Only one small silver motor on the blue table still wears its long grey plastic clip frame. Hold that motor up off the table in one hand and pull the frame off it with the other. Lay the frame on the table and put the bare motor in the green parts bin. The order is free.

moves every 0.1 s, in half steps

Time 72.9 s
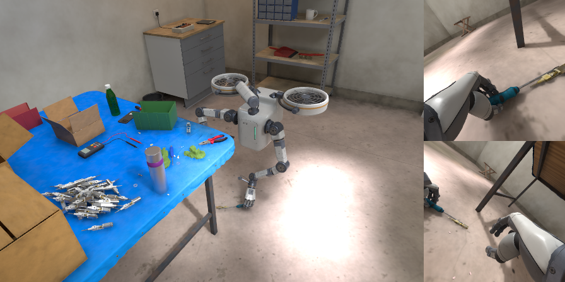C534 R471862676497594467490467406031t515524624i523569625m506569625r490540566l479539559e460771752 L534907625473596489510514599021t516473624i520436625m505438625r488440622l473440609e601825636

R517524461509498499500t500508499i500496499m500496499r500500499l500500499 L503488483
R524534441513498498500t500502500i500499500m500499500r500500499l500500501 L511482475
R530540432515496497500t501512498i500494499m500494498r500500498l500500499 L522476469500502500500
R536544426515494497500t500498501i500501501m500501501r500500501l500500501e489566436 L539466465500504500500e546470460
R536546423518494497500r500500501 L554458462501506502500e559458456
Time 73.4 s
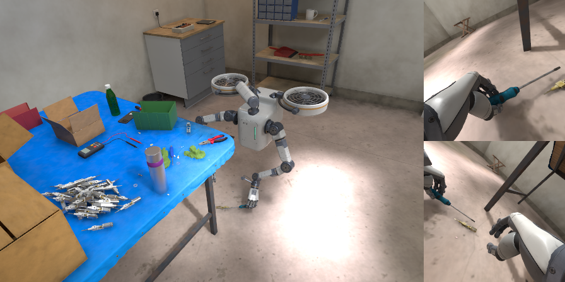C534 R478873659500598478493478403021t516530624i523566625m506566625r490540566l479539559e459786742 L541900617472596490512514598021t516473624i520436625m505438625r488440622l473440609e608821630

R535548419519494499500m500503501 L564452459501508502500e570446458
R537550420519494496500 L567448460501508502500t500476492r500502499e572438464
R537550417519494496500 L569446459500508503500e572432466
R537550417518496497500 L572448459501508504500e568426471
R531550426515496497500 L570450460502508503500e560422477
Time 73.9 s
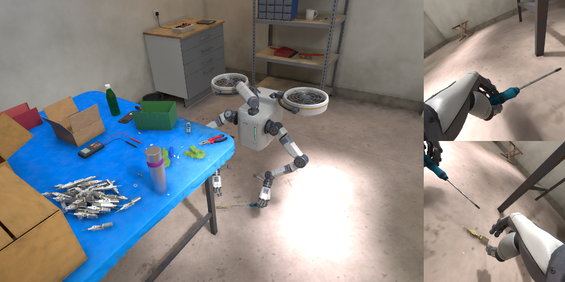C534 R488887637504600496498496400027t515526625i523568626m506568625r490540566l479539560e458798712 L559886606470595493519513597021t515473624i520437625m505437626r488439622l473440609e627803620

R525548438510496497500 L569448459500508503500e554418483
R513544456506498498500 L564452462500508503500
R507538468 L559456466501508502500
R501530480 L548464474501506502500
R501522487 L537474479
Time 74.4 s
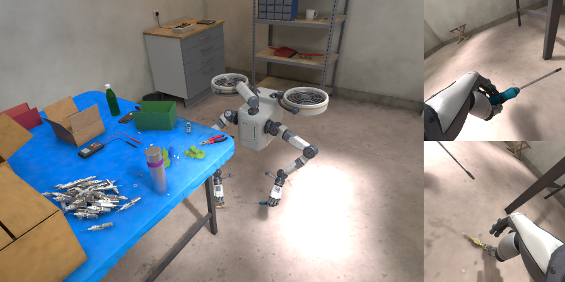C534 R491897627505600500499500400027t515526625i523568626m506568625r490540566l479539560e464803697 L574874597468595496526513596021t515473624i520437625m505437626r488439622l473440609e639783617

R500514493 L522486487500502500500
R500506497 L508494494
hold
hold
R498510501500502500500
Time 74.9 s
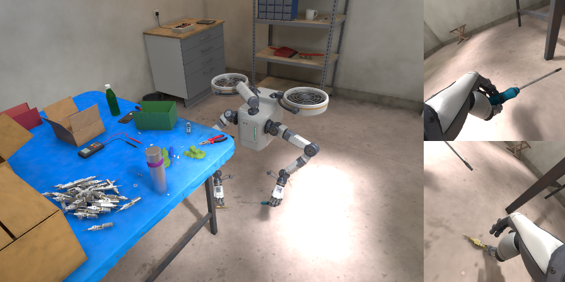C534 R491899627505600500499500400027t515526625i523568626m506568625r490540566l479539560e466805696 L576873596468595496526513596021t515473624i520437625m505437626r488439622l473440609e640779617

R500522503500504497500
R501532504501504494500
R500534503500504497500
R501532502
R500526500499502498500
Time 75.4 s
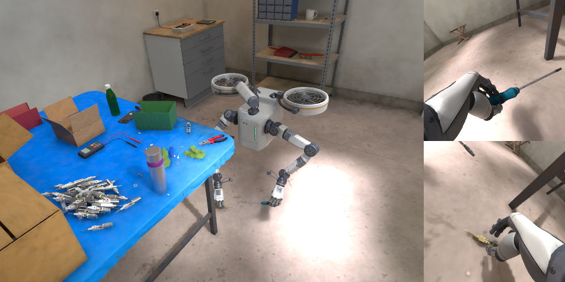C534 R491907627508600500496500400027t515526625i523568626m506568625r490540566l479539560e471810696 L576873596468595496526513596021t515473624i520437625m505437626r488439622l473440609e640779617

R500520500
R501514502
R501508502
hold
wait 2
R499502498
